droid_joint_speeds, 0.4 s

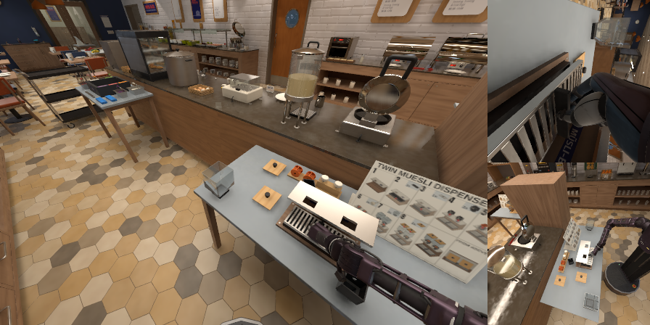R joints 30 58 -70 103 -2 -27 2, 493 -229 86, 65 -36 -67, 40 91 -10, 4, tips 15 35 105, 19 53 108, 4 51 106, -9 34 55, -18 33 49. Torso joints 730. Base. Head 10 41. Camera 134 11 720, 75 13 -65, 17 -99 0

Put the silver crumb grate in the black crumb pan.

[0.01, -0.08, 0.00, -0.22, -0.03, 0.14, -0.02, 1.00, 0.000, 0.000, 0.000, 0.000, 0.000, 0.000, 0.000, 0.000, 0.000, 0.000, 0.000, 0.000, 0.000, 0.000, 0.000, 0.000, 0.000, 0.000, 0.000, 0.00, 0.00]
